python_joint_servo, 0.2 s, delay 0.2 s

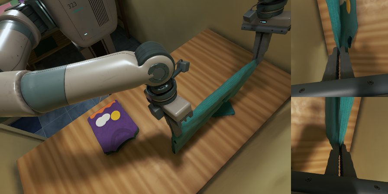R joints 103 21 -98 87 -97 80 -22, 743 -77 1083, 35 -1 -94, 94 -3 35, 4. L joints 98 48 -89 86 -98 80 -53, 756 356 1083, 35 -1 -94, -94 3 -35, 5. Torso joints 729. Base. Camera 804 -192 1540, -43 23 -87, 64 76 -11
right.servo_j([1.799, 0.374, -1.703, 1.513, -1.693, 1.391, -0.383])
right.gripper.move(0.004)
left.servo_j([1.704, 0.842, -1.556, 1.501, -1.707, 1.403, -0.932])
left.gripper.move(0.005)
torso.move(0.729)
base.move(0.000, 0.000, 0.000)

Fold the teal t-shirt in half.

right.servo_j([1.760, 0.425, -1.735, 1.724, -1.783, 1.369, -0.206])
right.gripper.move(0.003)
left.servo_j([1.643, 0.948, -1.570, 1.713, -1.773, 1.353, -0.815])
left.gripper.move(0.003)
